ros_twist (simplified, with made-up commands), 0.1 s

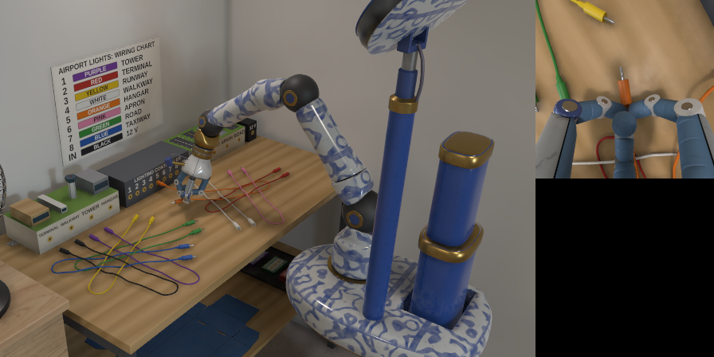R 590 73 24, 13 30 -95, 46 -86 -21, 10, tips 0 -6 131, 10 8 131, 18 -10 95. Base. Camera -497 1293 960, 49 -74 -46, -82 -57 4

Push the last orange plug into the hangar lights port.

twist: {linear: {x: 0.021, y: 0.217, z: 0.035}, angular: {x: -0.06, y: -0.14, z: -1.12}}
gripper: {position: 0.000}
thumb: {thumb_x: 0.000, thumb_y: 0.000, thumb_z: 0.000}
index: {index_x: 0.000, index_y: 0.000, index_z: 0.000}
middle: {middle_x: 0.000, middle_y: 0.000, middle_z: 0.000}
cmd_vel: {linear: {x: 0.000, y: 0.000}, angular: {z: 0.00}}
